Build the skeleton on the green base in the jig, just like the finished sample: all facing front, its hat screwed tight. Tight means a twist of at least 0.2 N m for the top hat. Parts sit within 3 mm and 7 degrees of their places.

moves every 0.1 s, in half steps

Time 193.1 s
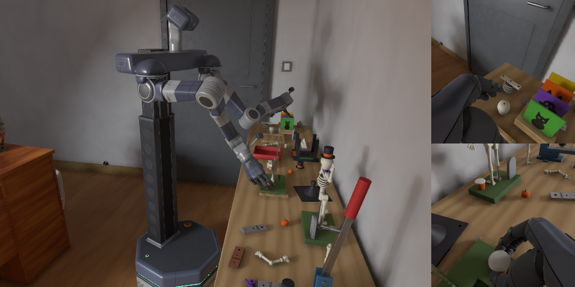C521 R556652534561579509508504400025t515526624i524565625m507565625r490543556l478542551e493552520 L607623716549572549571500429096t515512623i521394624m504394625r487393622l472396602e542604622

R496504502
R496502500500500500500
hold
hold
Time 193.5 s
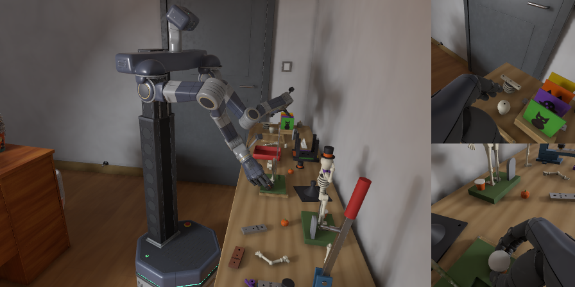C521 R556653534561579508508504400025t515526624i524565625m507565625r490543556l478542551e493553521 L607623716549572549571500429096t515512623i521394624m504394625r487393622l472396602e542604622

hold
R498498501 Le498510510
Le489524525
L496498502e485532535
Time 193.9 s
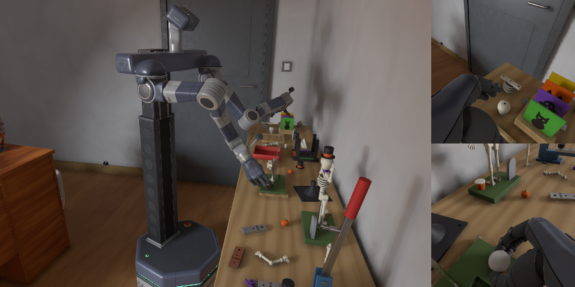C521 R556653534561579508508504400025t515526624i524565625m507565625r490543556l478542551e493553521 L607623716549572549571500429096t515512623i521394624m504394625r487393622l472396602e541607625

Le485530540
Le483528541
Le486526542
R497500499 Le486522542
